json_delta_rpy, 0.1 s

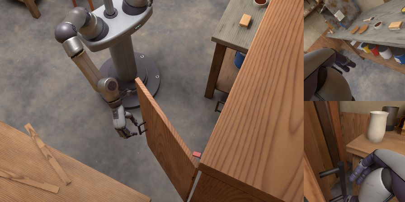R 706 -364 898, 43 35 -83, 64 -77 0, 32, tips 16 28 137, 25 75 137, 6 78 137, -14 77 134. L 251 165 1051, -7 12 -99, 1 -99 -12, 106, tips 17 12 136, 28 -115 137, 6 -116 138, -18 -116 134. Camera 1214 -579 2290, -37 24 -90, 63 78 -5

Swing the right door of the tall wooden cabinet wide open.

{"right": {"position": {"x": -12.6, "y": 8.3, "z": 0.6}, "rotation": {"roll": -2.5, "pitch": 0.3, "yaw": -0.9}, "grip": 0.31, "middle": {"middle_x": 0.0, "middle_y": -1.3, "middle_z": -0.4}}}
